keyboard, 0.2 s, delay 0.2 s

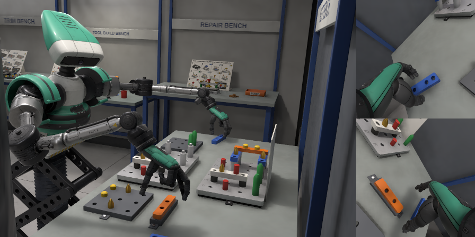R -24 432 877, -5 97 -23, 100 3 -7, 96, tips 15 -12 123, 24 106 124, 7 106 125, -10 40 66, -21 39 60. L 227 484 1684, 1 100 1, -87 0 49, 55, tips 15 -12 125, 24 -81 126, 6 -81 126, -10 -41 66, -21 -39 59. Base. Camera 504, 1 24 97, 100 -4 0

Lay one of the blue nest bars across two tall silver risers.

R> d11 f12 s38 k2 e4
